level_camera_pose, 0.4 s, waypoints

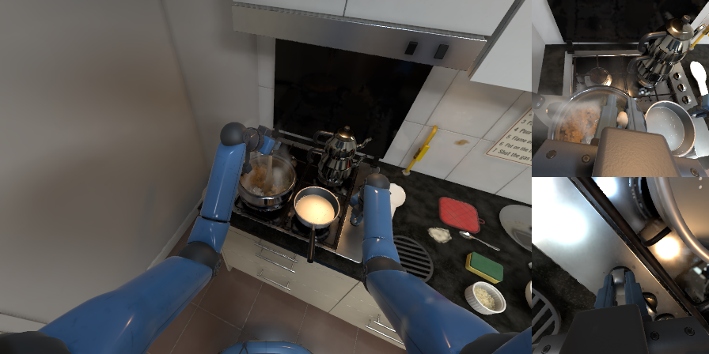R 358 824 472, 0 100 0, -57 0 82, 16. L 28 544 604, 49 64 59, 77 0 -64, 14. Base. Head 0 50. Camera 911, 0 77 64, 100 0 0
R590706368500600500443500582016 L507636401549564559577500436014 B500500500 E500500

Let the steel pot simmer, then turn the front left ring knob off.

R589706368500600501443499582000 L508636406549564559577500436000 E501500
